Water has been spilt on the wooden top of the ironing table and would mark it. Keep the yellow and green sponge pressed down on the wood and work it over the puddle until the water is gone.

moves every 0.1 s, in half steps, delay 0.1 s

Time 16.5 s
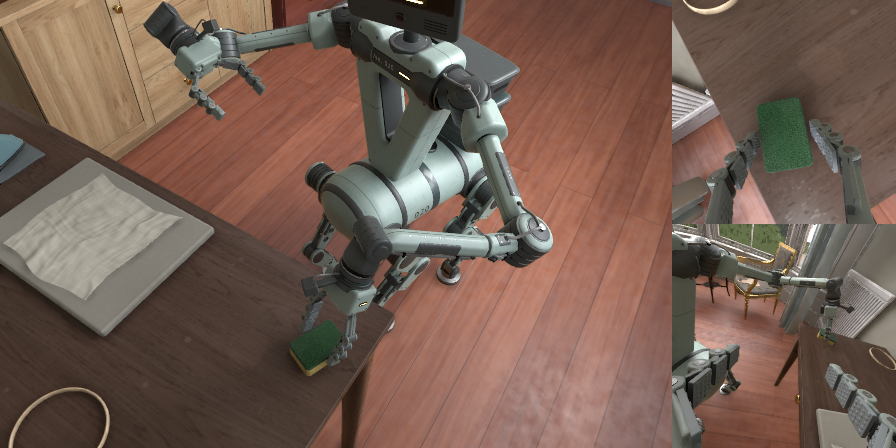C549 R457671483571546446443490418116e429697580 L499721373467591475441500581074e595696413

L503490503500500500540
L510476507500500500540
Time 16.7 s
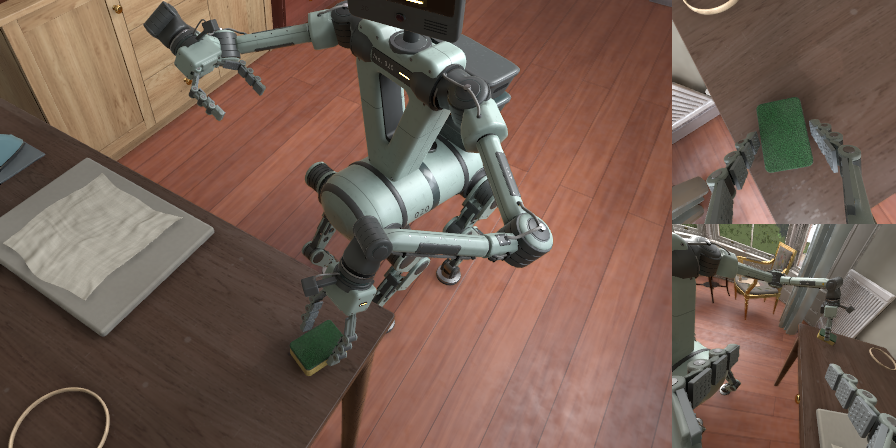C549 R457671483571546446443490418116e429697580 L499720373467591475441500581075e595695413

L518454513500500500540
L525438520500500500540
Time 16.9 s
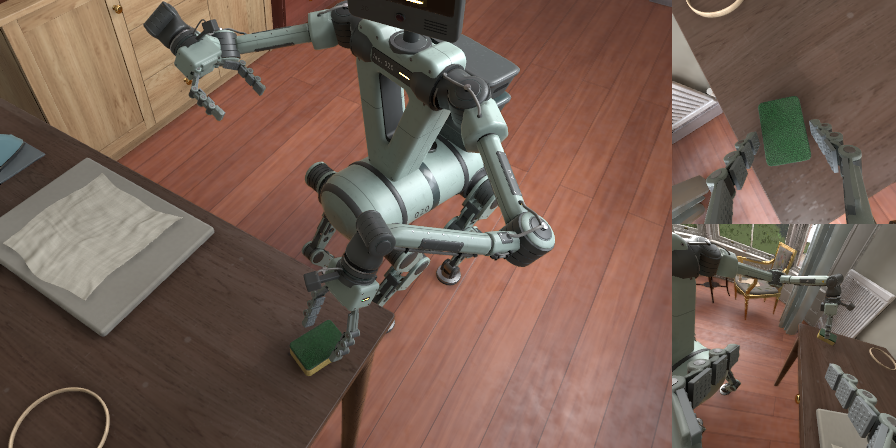C549 R457671483571546446443490418116e429697580 L501715374466591475441501581083e596694413

L528430523500502500533
L531430523
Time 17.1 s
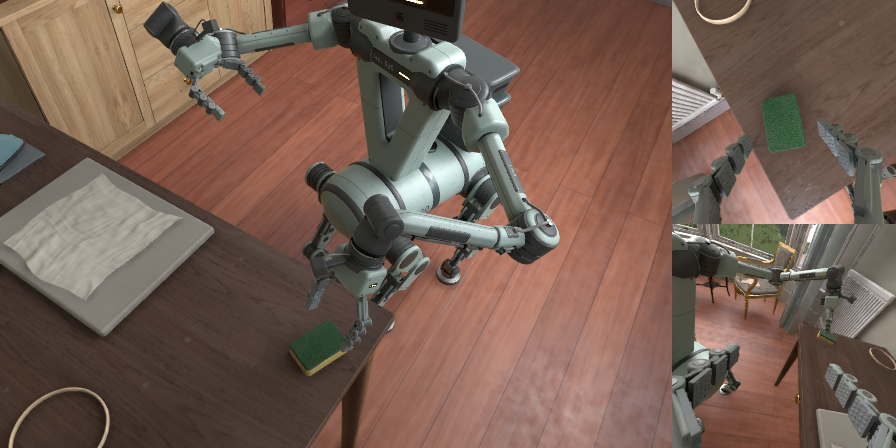C549 R457671483571546446443490418116e429697580 L504707377466591475441501581107e598691412

L532432527503500500500
L531438528
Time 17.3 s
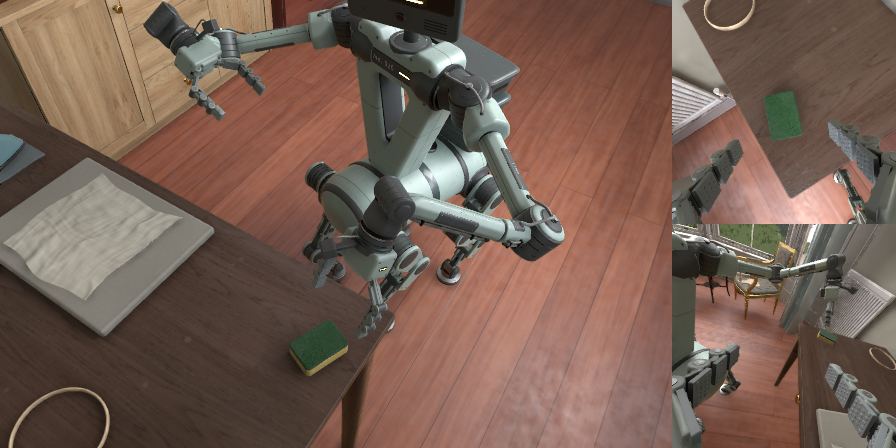C549 R457671483571546446443490418116e429697580 L508700380466591475442500581116e599689412

L522454520
L513472515
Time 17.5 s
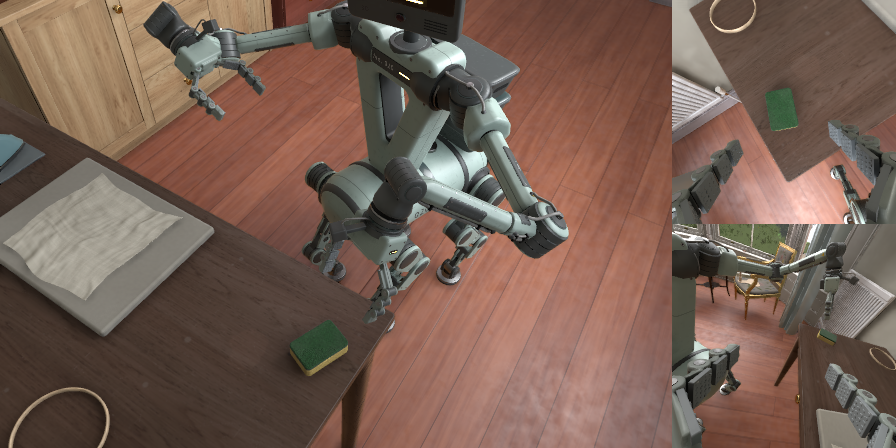C549 R457671483571546446443490418116e429697580 L511694383466591476441500581116e600687412

L506488505
hold
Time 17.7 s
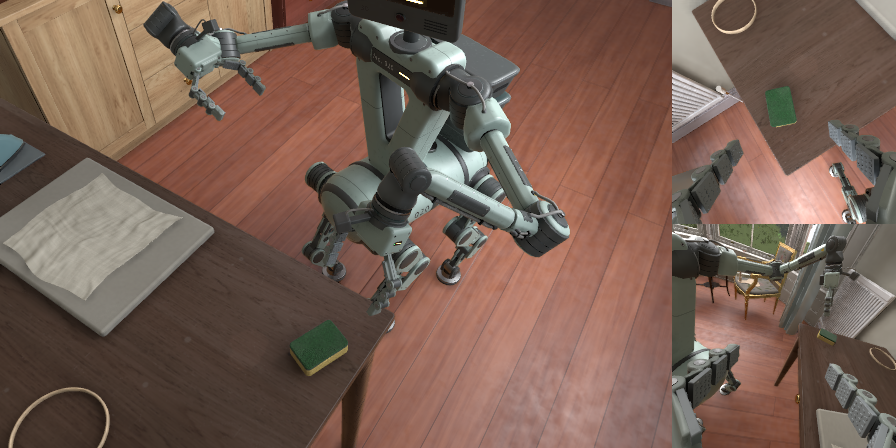C549 R457671483571546446443490418116e429697580 L511692383466591476441500581116e600687412

hold
hold
